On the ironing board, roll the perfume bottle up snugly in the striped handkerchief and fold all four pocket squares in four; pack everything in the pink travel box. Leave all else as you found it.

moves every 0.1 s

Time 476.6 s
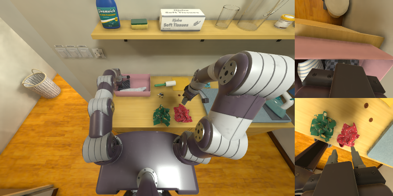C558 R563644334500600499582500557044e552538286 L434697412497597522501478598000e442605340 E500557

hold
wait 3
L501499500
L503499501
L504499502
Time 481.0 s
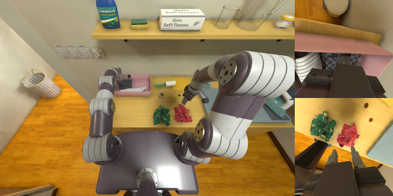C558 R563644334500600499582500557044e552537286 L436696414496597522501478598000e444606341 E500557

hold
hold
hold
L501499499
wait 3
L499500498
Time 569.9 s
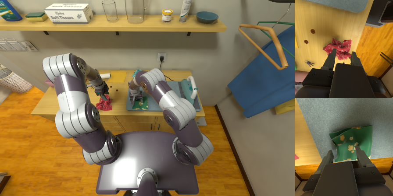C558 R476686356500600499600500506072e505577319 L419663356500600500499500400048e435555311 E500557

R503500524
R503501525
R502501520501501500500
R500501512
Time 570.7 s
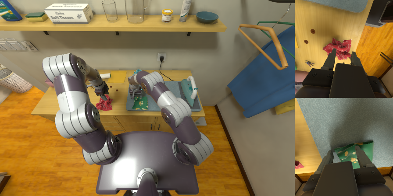C558 R474688369500600500600500505072e505587324 L419663356500600500499500400048e435555310 E500557

R488501500
R487501499
R485500498
R483500498
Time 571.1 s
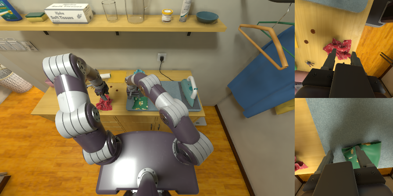C558 R468689369500600500600500505072e502590323 L419663356500600500499500400048e435555310 E500557

R483500499
R486500498
R487499498
R491499498
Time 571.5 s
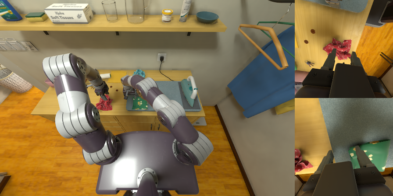C558 R461689368500600500600500505072e498595322 L419663356500600500499500400048e435555310 E500557

R494499498
R497496498
R500492497
R502486496
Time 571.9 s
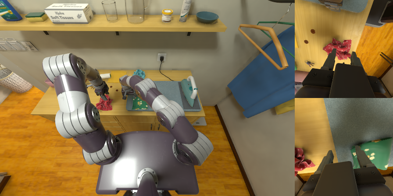C558 R459688368500600500600500505072e498594322 L419663356500600500499500400048e435555310 E500557

R502480495
R503477494
R504477494
R504485495
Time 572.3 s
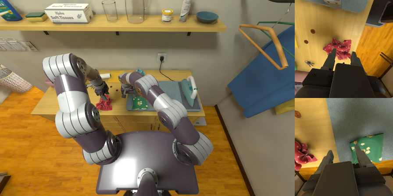C558 R460679366500600501600500505072e499586320 L419663356500600500499500400048e435555311 E500557

hold
R501499499
hold
R503498499500500500488
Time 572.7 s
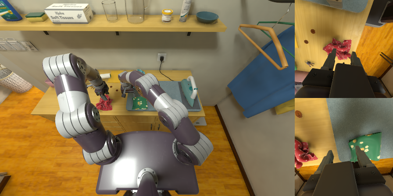C558 R460677366500600501600500505072e499585319 L419663356500600500499500400048e435555310 E500557

R515492496 L503499499
R527486494 L505499500
R532483493 L508499501
R534483493 L510500501
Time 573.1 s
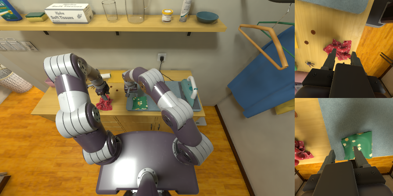C558 R469673364500600501600500505060e504576318 L421663356500600500499500400048e436555311 E500557

R534484493 L512500502
R534485492 L513501502
R534486492 L514501503
R535486492499500500490 L517501503
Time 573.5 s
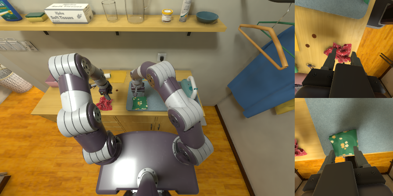C558 R483667361499600501600500505060e512565316 L426664358500600500499500400048e438555312 E500557

R536487491 L520501504
R537488490 L524502504501500499500
R537489489 L528504505
R537489489 L533506506
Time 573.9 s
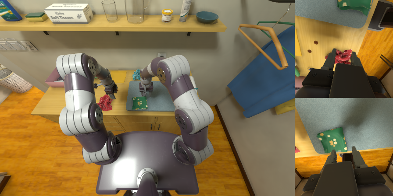C558 R498662358499600501600501505050e521557312 L435665360500600500499500400048e443556314 E500557

R537490489 L536507507
R537491490 L537507507
R536492490 L536507507
R534493490499501499496 L535508506500500500504
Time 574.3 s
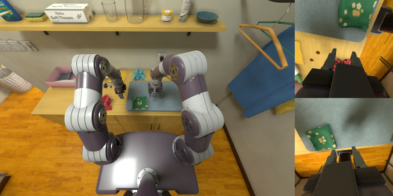C558 R513659354499600501600501505050e530551308 L450669363500600500499500400048e451559317 E500557

R532494491 L532508505
R531495492500500499500 L530509505
R529496493 L528509505
R528496493 L528509504
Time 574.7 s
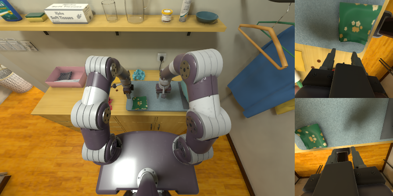C558 R526657351499600500600501505046e537548305 L463673366499600500499500400052e458563320 E500557

R527496493 L527510504
R527496494 L526511504
R526497494 L526511504
R524498495 L525511504
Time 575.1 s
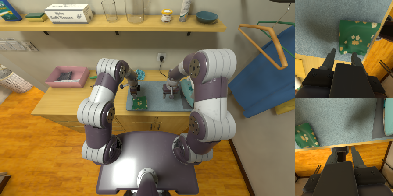C558 R537656349499600500600501505046e542546303 L475678368499600500499500400052e465568323 E500557

R523498495 L524512503
R520499496 L521512502
R512499497 L513507501
R504499498
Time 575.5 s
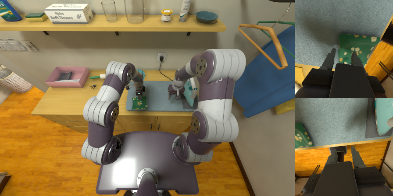C558 R545655347499600500600501505046e545545302 L483682369499600500499500400052e470573325 E500557

L500499499
hold
hold
hold
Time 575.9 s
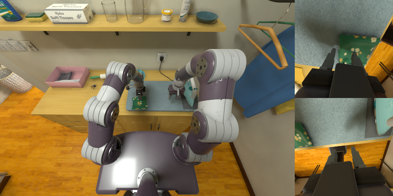C558 R545655347500600500600500505046e546545302 L483682369500600500499500400052e470573325 E500557

R499499500
hold
hold
R499499499
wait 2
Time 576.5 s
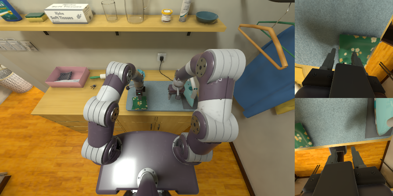C558 R545655348500600500600500505046e546545302 L483682369500600500499500400052e470573325 E500557

L498504499499499499500
L497509499498497499500
L496511498498496500500
L496511498498496500500
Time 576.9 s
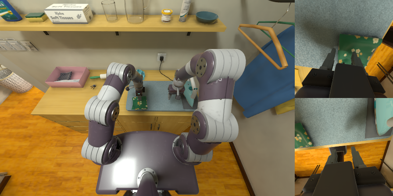C558 R545655348500600500600500505046e546545302 L482686369500600498503498400052e470575327 E500557

L496510499499495500500
L496509498499496500500
L498505498499498500500
L499502499
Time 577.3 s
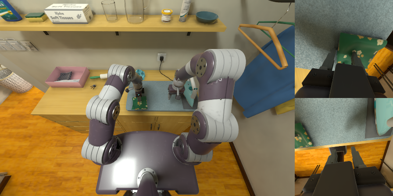C558 R545655348500600500600500505046e546545302 L481690369501600496508496400052e469578328 E500557

hold
hold
hold
L500501499
L500503499
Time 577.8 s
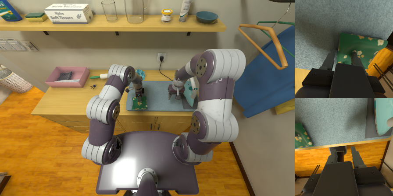C558 R545655348500600500600500505046e546545302 L481690369501600496508495400052e469579329 E500557

L500504499
L500504499
L499505498
L499505498
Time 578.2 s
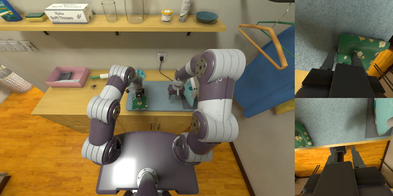C558 R545655348500600500600500505046e546545302 L481692369501600496508496400052e469580329 E500557

hold
L499505498499499500494
L499505497
L499505495500500500487
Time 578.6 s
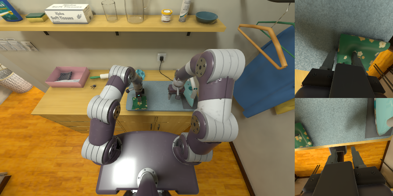C558 R545655348500600500600500505046e545545303 L481692369500600496509496400052e469580330 E500557

L500505494
L500504492499500500481
L500504494
L499504495500500499492
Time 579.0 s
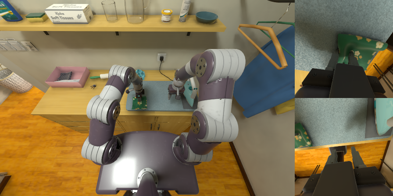C558 R545655348500600500600500505046e546545303 L481692368500600496508496400033e470579329 E500557

L500504494
L500504495500500500493
L499504494
L499504495501500500493
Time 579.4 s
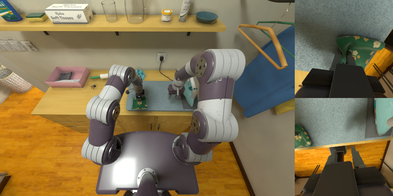C558 R545655348500600500600500505046e546545303 L482692366501600495508495400020e470579329 E500557

L500504493
L500504494500500500493
L500504493
L500504493500500500494
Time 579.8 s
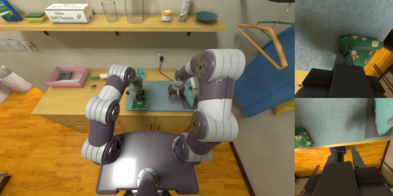C558 R545655348500600500600500505046e546545302 L482691365501600496509496400011e470578327 E500557

L500504492499500500494
L500504491499500500500
hold
hold
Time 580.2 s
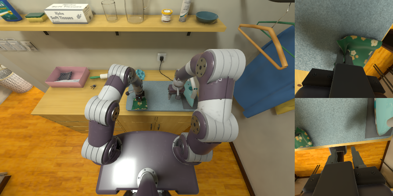C558 R545655348500600500600500505046e546545302 L482691363501600497509497400008e470577327 E500557

L499505495
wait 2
L499500497
L499500495498500500500
L499498495
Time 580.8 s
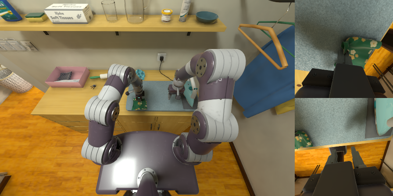C558 R545655348500600500600500505046e546545302 L482691363501600496509496400005e470577327 E500557

L499495496
L499492497
L499489497501500500500
L500486496
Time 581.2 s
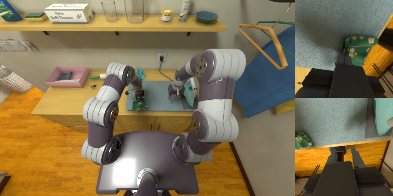C558 R545655348500600500600500505046e546545302 L481688362501600496509496400004e469574325 E500557

L500484495502500500500
L500482495502500501500
L500482494502500501500
L500488496
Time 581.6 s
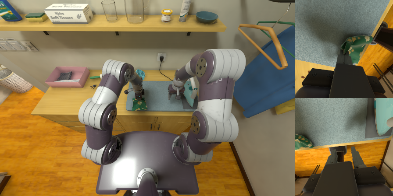C558 R545655348500600500600500505046e546545302 L482680360500600499509499400004e469568321 E500557

hold
hold
hold
hold
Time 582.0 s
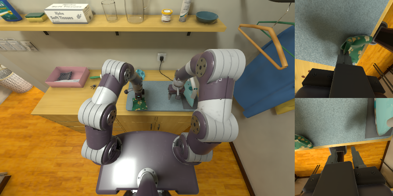C558 R545655348500600500600500505046e546545302 L482680360500600499509499400004e469567321 E500557

hold
L500490495
L500482492500501500500
L500480492
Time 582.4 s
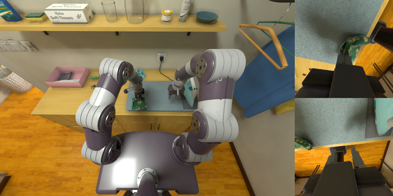C558 R545655348500600500600500505046e546545302 L482676358500600499508499400004e469564318 E500557

L499480493500501500500
L499479495501501500500
L500480496501501500500
L500480498501502500500
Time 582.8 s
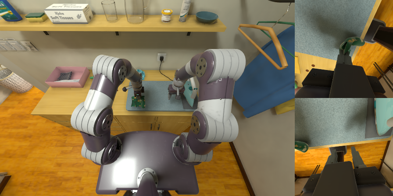C558 R545655348500600500600500505046e546545302 L482667357500600501506501400004e468558313 E500557

L498480499502503500500
L497481500502502500500
L496481501503502500500
L495480502503502500500
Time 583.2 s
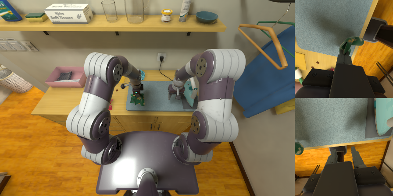C558 R545655348500600500600500505046e546545302 L480659357500600505503505400004e466552309 E500557

L494480502503503500500
L493481503503503500500
L493482504502502500500
L496489502
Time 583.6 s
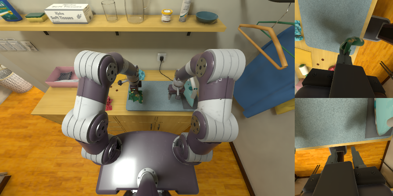C558 R545655348500600500600500505046e546545302 L478652359501600508499508400004e463548305 E500557

hold
L500499499
hold
L500499499501500500500
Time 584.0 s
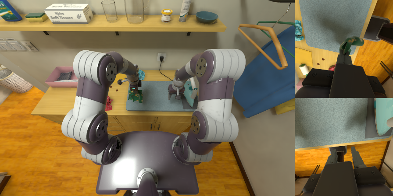C558 R545655348500600500600500505046e546545302 L478651359501600508499508400004e463548304 E500557

hold
hold
hold
hold
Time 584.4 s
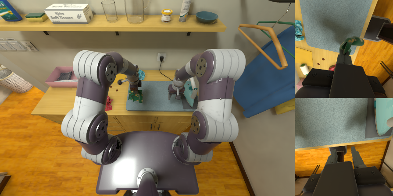C558 R545655348500600500600500505046e546545302 L478651359501600509499509400004e463548304 E500557

hold
B501503500
B502509500
B503517500
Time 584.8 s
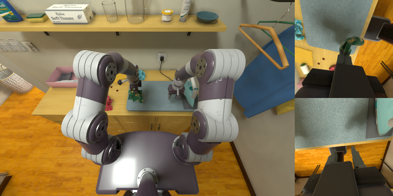C558 R544655348499600500600501505046e545545302 L477651359500600509499509400004e463548304 E500557

B504524500
B505531500
L497499499500500500500 B507538499
B508545499
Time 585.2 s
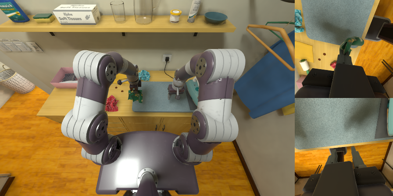C558 R544655348500600500600500505046e547545302 L477651359500600509499509400004e465548304 E500557

B509551499
B510556500
B511561500
B511564499
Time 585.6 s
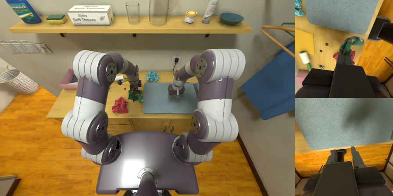C558 R545655348500600500600500505046e549545302 L478651359500600509499509400004e466548303 E500557

B512567499
B513570500
B513571500
B512572499
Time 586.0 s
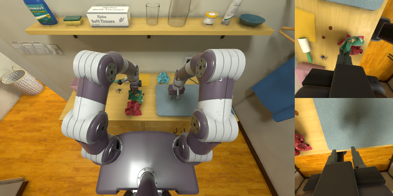C558 R545655348500600500600500505046e549545301 L478651359500600509499509400004e467548303 E500557

B512572499
B513571499
B513568499
B512565499
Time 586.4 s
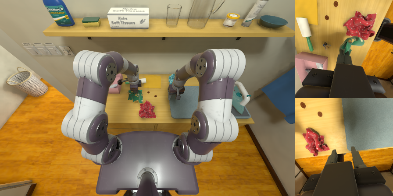C558 R545655348500600500600500505046e550545302 L478651359500600509499509400004e467548303 E500557

B511561500
B510557500
B509553499
B508547499
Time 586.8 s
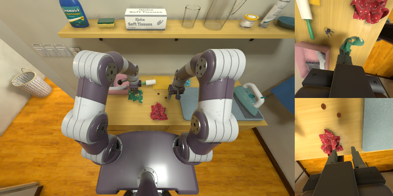C558 R545655348500600500600500505046e549545302 L478651359500600509499509400004e466548303 E500557

B507541500
B506534500
B505527500
B504520500
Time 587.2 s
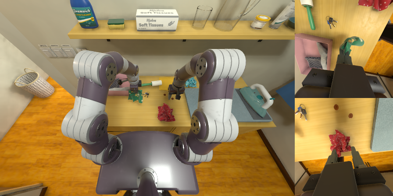C558 R545655348500600500600500505046e548545302 L478651359501600509499509400004e465548303 E500557

B502512500
hold
hold
hold
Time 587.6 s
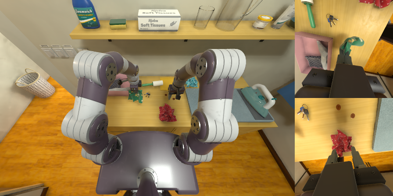C558 R545655348500600500600500504046e546545302 L478651359500600509499509400004e463548304 E500557

hold
hold
hold
hold
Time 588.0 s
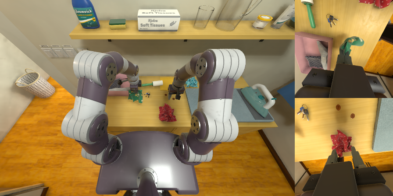C558 R545655348500600500600500505046e546545302 L478651359500600509499509400004e463548304 E500557

hold
hold
L498499500
L486500508501500500500
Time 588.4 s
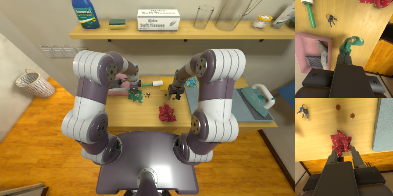C558 R545655348500600500600500505046e545545302 L477651360500600509499509400004e463548304 E500557

L473500516503500500500
L468500520503499500500
L469500521503499500500
L472501521504500501500
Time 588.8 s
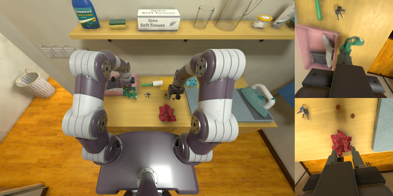C558 R545655348500600500600500505046e546545302 L465652369501599513500513401004e458550308 E500557

L475502520504500501500
L480502519503500501500
L483502520504500500500
L485503521504500500500
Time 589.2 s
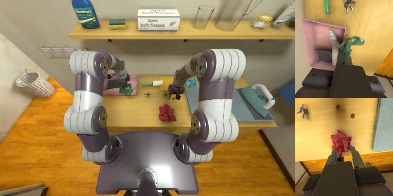C558 R545655348500600500600500505046e546545302 L456653378501599517500517401004e454553312 E500557

L487504521504499501500
L490505520504499501500
L492506520504500500500
L493506520504500500500
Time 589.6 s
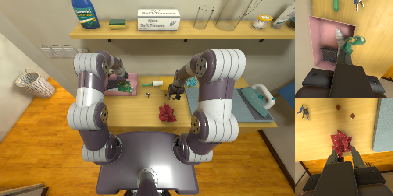C558 R545655348500600500600500505046e546545302 L452656387500598522500522402004e452557318 E500557

L495506519503500500500
L498504511502500500500
L500501503
L500499499
